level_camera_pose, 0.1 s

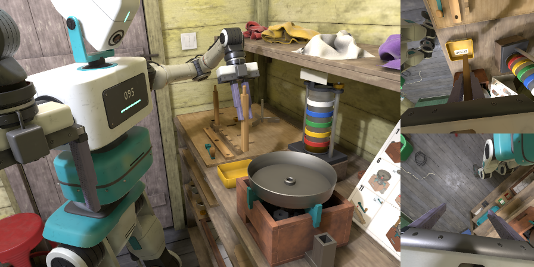R -232 266 317, 0 100 0, 61 0 79, 128. L 122 331 883, 11 92 -39, 97 0 26, 19. Base. Camera 1403, -3 40 92, 100 7 0
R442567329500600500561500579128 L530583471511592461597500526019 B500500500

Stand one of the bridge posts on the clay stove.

L534583458511591461597500526009
